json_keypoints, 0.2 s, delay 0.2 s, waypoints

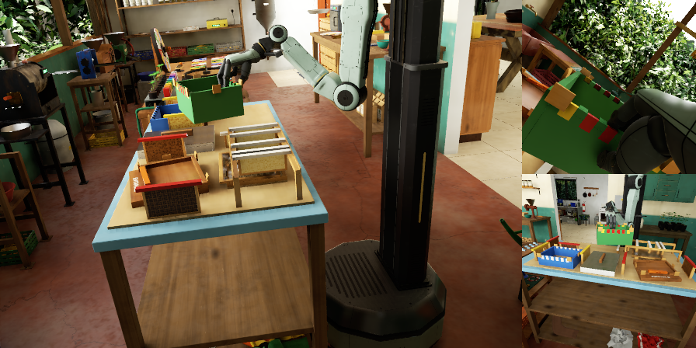R 518 -125 1073, 40 8 -91, 90 15 41, 7, tips 19 42 148, 32 66 151, 8 69 150, -13 52 67. Base. Camera 537 1425 1403, -6 -91 -40, -99 10 -8
{"arm": {"points": [470.3, -134.7, 1182.0, 506.2, -126.6, 1067.0, 530.6, -122.5, 1078.0], "thumb": [18.5, 41.7, 148.2], "index": [31.8, 66.4, 150.6], "middle": [8.1, 69.3, 150.3], "ring": [-13.4, 52.0, 67.5]}, "base": [0.0, 0.0, 0.000]}

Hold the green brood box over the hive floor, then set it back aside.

{"arm": {"points": [443.1, -178.0, 1181.2, 481.0, -172.1, 1067.1, 499.1, -168.9, 1075.0], "thumb": [26.0, 72.9, 135.1], "index": [27.4, 48.0, 143.1], "middle": [6.7, 52.7, 141.2], "ring": [-13.3, 52.0, 67.5]}, "base": [1.0, 0.0, 0.000]}
